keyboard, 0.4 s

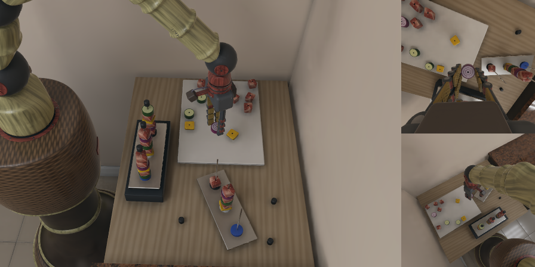R 64 952 721, 1 100 1, 35 0 -94, 35. Base. Camera 1138, 1 81 58, 100 -1 0

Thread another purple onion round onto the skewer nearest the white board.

> a1 r21 s80 x2
